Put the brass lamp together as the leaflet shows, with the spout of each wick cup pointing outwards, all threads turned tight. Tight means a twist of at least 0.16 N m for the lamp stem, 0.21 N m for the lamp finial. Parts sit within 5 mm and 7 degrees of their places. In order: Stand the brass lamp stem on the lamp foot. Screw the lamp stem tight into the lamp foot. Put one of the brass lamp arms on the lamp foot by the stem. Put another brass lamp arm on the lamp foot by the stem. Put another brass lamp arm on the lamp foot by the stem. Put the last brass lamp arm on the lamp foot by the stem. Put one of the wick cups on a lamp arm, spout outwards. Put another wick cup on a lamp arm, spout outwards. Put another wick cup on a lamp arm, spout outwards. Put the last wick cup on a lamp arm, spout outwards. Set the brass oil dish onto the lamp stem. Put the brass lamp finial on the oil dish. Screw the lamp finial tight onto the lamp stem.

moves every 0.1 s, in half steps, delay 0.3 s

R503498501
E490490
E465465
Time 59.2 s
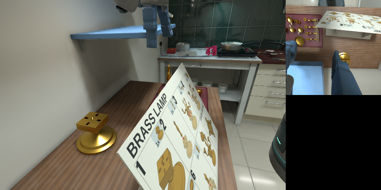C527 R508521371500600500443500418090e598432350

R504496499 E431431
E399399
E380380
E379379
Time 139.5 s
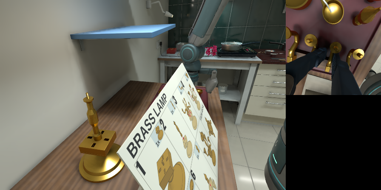C527 R549598405500600501595500468020e580450373

hold
hold
hold
hold
hold
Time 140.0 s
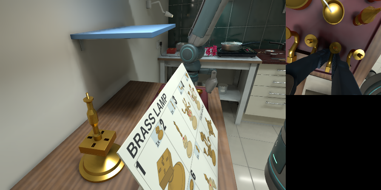C527 R549598405501600500595500468010e580450373

R501490497
R501480497
R501458497
R503438495500502500500
R506418487499504498500
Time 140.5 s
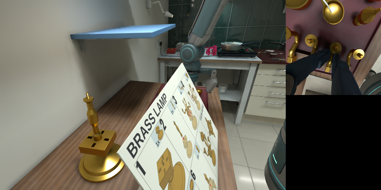C527 R549597405501600501595500468010e580449372

R510408480499506498500
R515398469499510496500
R518394461498512494500
R518392459498514494500
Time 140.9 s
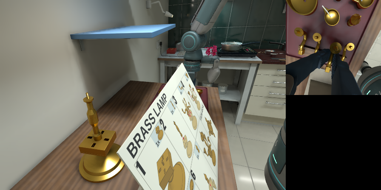C527 R550580402501600500594499465010e587439364

R517392458498514496500
R513394455498516496500
R505394451498516496500
R491400448498518496500
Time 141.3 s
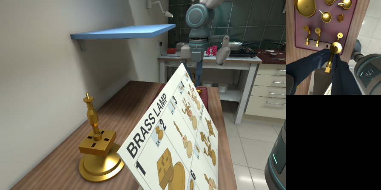C527 R554558394504600500590497456010e599428350

R475406443497522499500
R459416438497526499500
R444426436498528501500
R427442437498530501500
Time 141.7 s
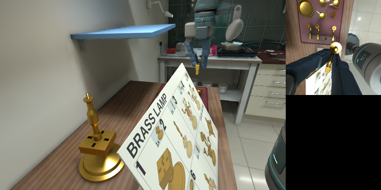C527 R552541385505600499584495445010e610422337

R416460437500534503500
R407480441501536501500
R402496443501538501500
R401512444502538501500
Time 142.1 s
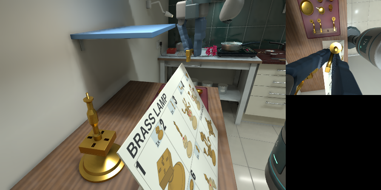C527 R538529372505600498570496429010e609421332

R402524447502538501500
R406536446502538501500
R410546448502538501500
R416556447502538501500
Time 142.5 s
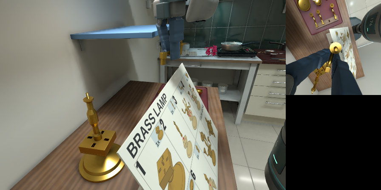C527 R518530361505600499548497412010e596425333

R424564447500536500500
R431572447500536500500
R433576446502536500500
R439578446502538502500
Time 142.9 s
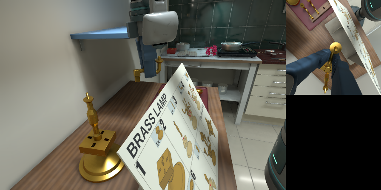C527 R501541351506600500524498403010e579433332

R444580443502536502500
R454578446502534504500
R465572451502532504500
R479556461502526506500
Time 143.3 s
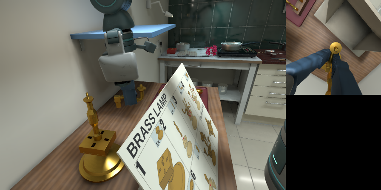C527 R488557339507600500498500400010e565443329

R488540471501518506500
R495522483501510504500
R498510492
R499500496500502502500
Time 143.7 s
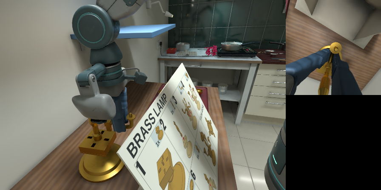C527 R482569331504600501480501402010e558450325

R502498500
hold
hold
hold
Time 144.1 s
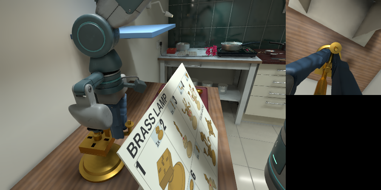C527 R482571330503600501477501403010e557451325

hold
R504496501
R507496503
hold
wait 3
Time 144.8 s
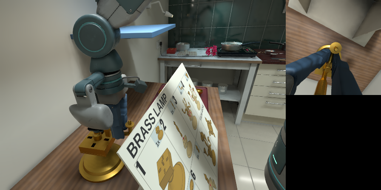C527 R482571330503600501477501403010e557450325

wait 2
R497500503498498500500
R491504506496498501500
R489510507496498501500
R491514506497498503500
R497514503
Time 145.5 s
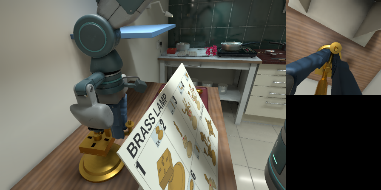C527 R481572331503600499478500402010e556451326

R500512502
R502508500
R502504500
R502500502
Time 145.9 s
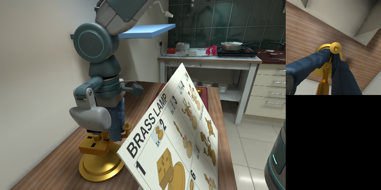C527 R479575331502600498479498402010e554454326

hold
hold
hold
R502500500
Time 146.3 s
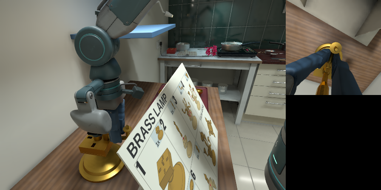C527 R479577331502600498479499402010e554454327

R502504500
R502510500
R502512502
R502510502
R502506500
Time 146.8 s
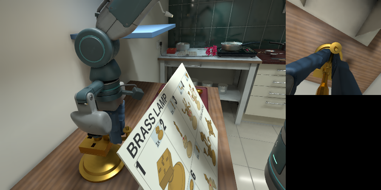C527 R479578331502600498479499402010e553455327

hold
hold
R502498500500498500510
hold
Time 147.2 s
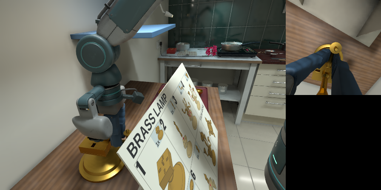C527 R479580331502600498479499402010e552456327

hold
hold
R504498501
hold
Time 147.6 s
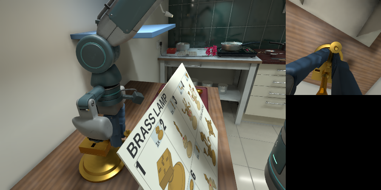C527 R479580331502600498480499402020e552456326

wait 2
R504496499
R504492497
R501474496
R502454498500500500518
R505434503498500502500
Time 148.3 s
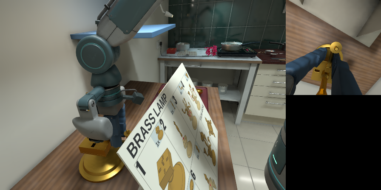C527 R479580331502600498480499402020e552456326

R513424512497496505500
R526418527495490513500
R541416541494484520500
R555418551495482527500
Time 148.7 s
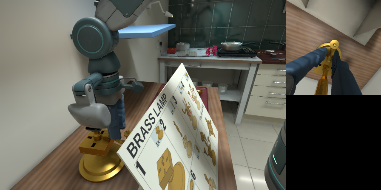C527 R480569332500600497481498402036e558450327

R564420556496482531500
R572424557499482532500
R573426559503484534500
R571434567503488532500
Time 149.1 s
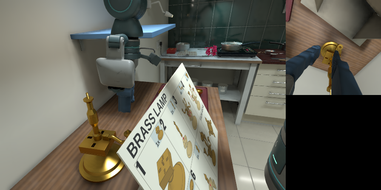C527 R490552341483598492494491401038e577434331

R567444577504494530500
R560462590504502524500
R553480599504508520500
R543498606500512518500
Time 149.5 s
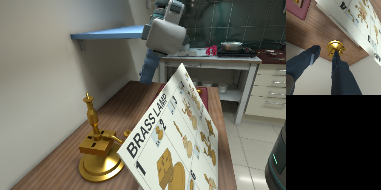C527 R504539355461592492504493400038e600424332

R539510610498514516500
R538522611496516514500
R539530608497518512500
R542542600497518510500
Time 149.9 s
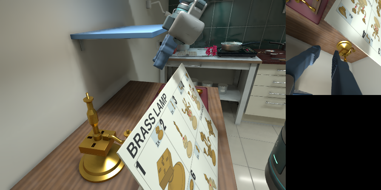C527 R514538379447585495496492400038e607423337

R546552595497516508500
R546562587497516509500
R542570581497518507500
R534584568501518504500
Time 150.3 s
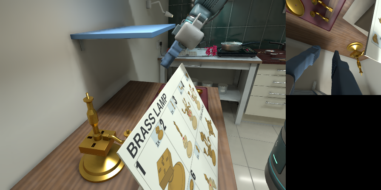C527 R521546397441581498487488402038e605426349

R523592556505518503500
R513594540508516497500
R507588525509514495500
R502570510510510492500
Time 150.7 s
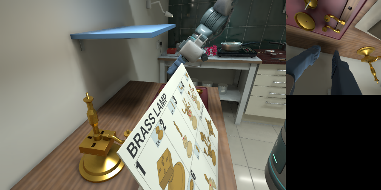C527 R528563412438579505476487404038e600434365

R501550502508506493500
R499526496
R500512496
R501502497502500499500
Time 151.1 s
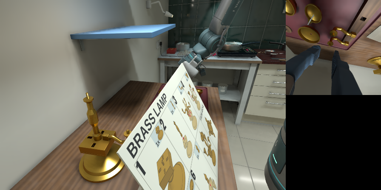C527 R529579416443581514468494405038e593441372

hold
hold
hold
hold
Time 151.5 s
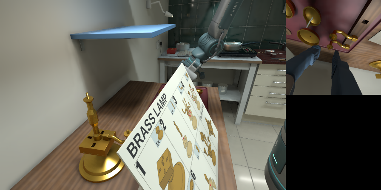C527 R529580416443581514468494405038e592442373

hold
R498498494
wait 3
R499504496
R495514498
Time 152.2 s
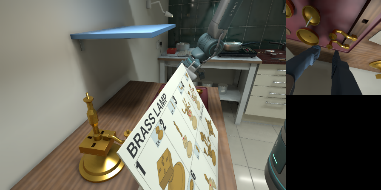C527 R529580416443581515468494405038e592442373

R487526501
R484534502501502502500
R482534503
R486530503
R491522504502500499500
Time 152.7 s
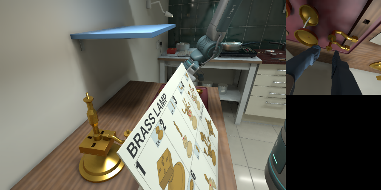C527 R527585416443581515468494406038e588446376

R493516503
R496506501
R500502500
R502498499
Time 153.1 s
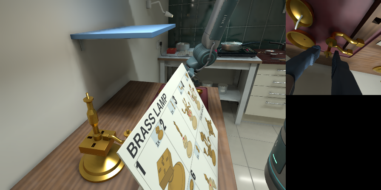C527 R524591417443581515467495406038e585451379

hold
hold
R501498497500500500462
hold
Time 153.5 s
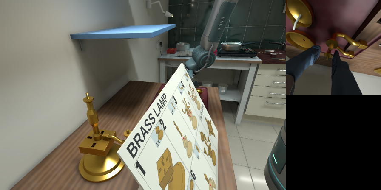C527 R524591418443581515467495406038e584451379

hold
hold
hold
hold
hold
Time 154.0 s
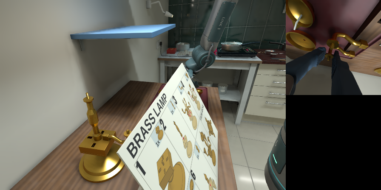C527 R524591418443581515467495406023e584451379

hold
R500490496
R500478496
R499456496
R500434496499498503500
R503412492498494507500
R506398487498488511500
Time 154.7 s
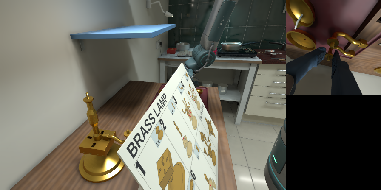C527 R524589418443581516467495406023e586449377

R507390474498484511500
R505388460498480511500
R497392444501480510500
R488400431502480508500
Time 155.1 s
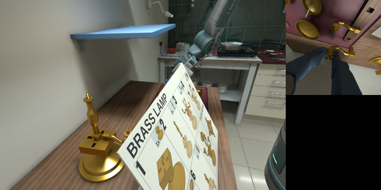C527 R525571416438578512473493404023e596438368

R477410417504480507500
R468418411501482506500
R463426407501482506500
R462430405501482504500
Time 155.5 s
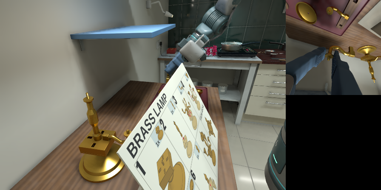C527 R523550405433574504486493401023e605427353

R464434399500482504500
R465438394500482504500
R465442394504476504500
R464444395508470502500
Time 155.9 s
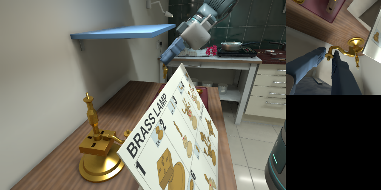C527 R516536386431572497498494400023e611422339

R456446402512462498500
R444450409515454496500
R426462423520446492500
R411476437522442490500
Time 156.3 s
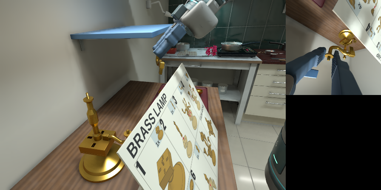C527 R509524365431572488516499401023e615420330

R401496453523440489500
R398512466522442488500
R400530476519444490500
R403544485514446492500
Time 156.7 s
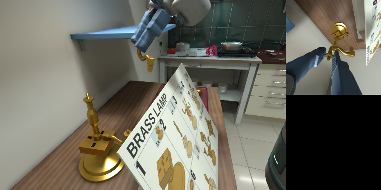C527 R490518350446580473557511418023e602423333

R408558496509448495500
R411566502505452497500
R416572507502458499500
R421576506497464499500
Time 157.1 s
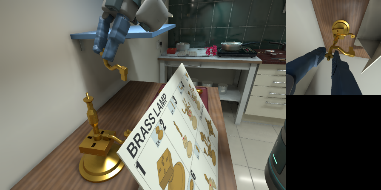C527 R471526346463587466582513444023e576437340

R429582500491472499500
R436586492485478500500
R449584480483488498500
R462574472481496495500
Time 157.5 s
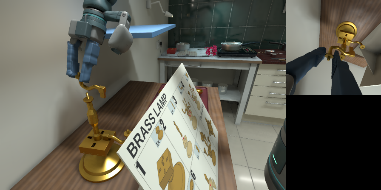C527 R454541347477587457595510471023e553461347

R477556469483500493500
R489538474487502494500
R497520482491502496500
R502508489
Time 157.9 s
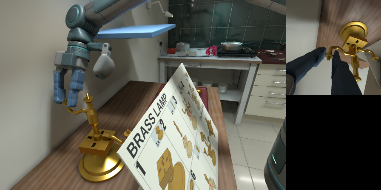C527 R443560342485582444598503478023e541484350

hold
hold
hold
hold
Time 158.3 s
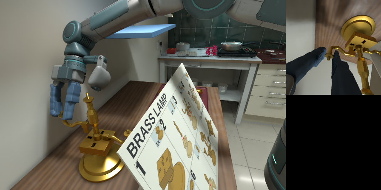C527 R442564339487580441597500477023e539489350

hold
R507494503
R507494505
hold
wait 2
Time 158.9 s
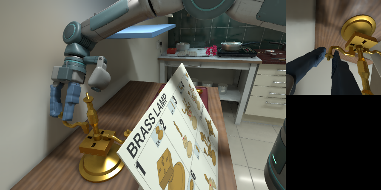C527 R442563340486580441597500477023e539488350

hold
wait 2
R507500496500500498500
R510506492
R510514491502498498500
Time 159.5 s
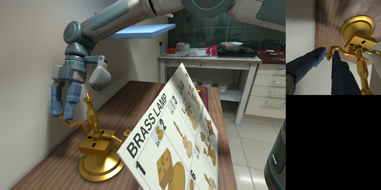C527 R442563340486580441597500477023e539488350

R509514494501498498500
R507514496
R506512499
R504508501
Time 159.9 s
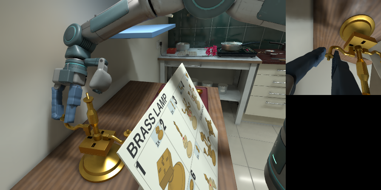C527 R443566338489580442598498478023e539489349

R504504501
hold
hold
hold
